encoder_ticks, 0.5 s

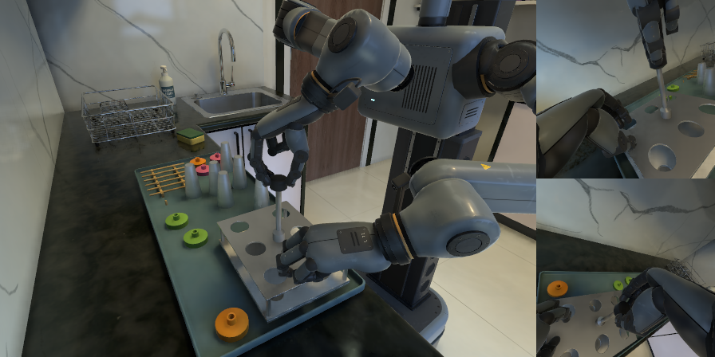R joints 107 12 -86 71 81 -104 128, 593 109 192, -1 0 -100, 62 -79 -1, 21, tips 17 28 123, 25 65 125, 6 65 124, -13 42 56. L joints 24 68 -29 110 83 -33 12, 614 198 81, 12 -49 -86, -88 36 -32, 22, tips 17 -27 123, 25 -66 125, 6 -67 124, -13 -40 67. Torso joints 628. Base. Camera 851 463 428, -49 -73 -48, -82 57 -2
3265,2184,1065,2853,2967,865,3504,21,17,28,123,25,65,125,6,65,124,-13,42,56,2319,2817,1721,3303,2993,1673,2183,22,17,-27,123,25,-66,125,6,-67,124,-13,-40,67,628,0,0,2048

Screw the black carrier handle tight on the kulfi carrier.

3284,2193,1044,2863,2986,887,3490,24,16,25,123,25,67,125,6,67,124,-13,42,56,2317,2813,1717,3299,2991,1676,2179,26,14,-23,124,25,-66,125,6,-67,124,-13,-41,67,628,0,0,2048
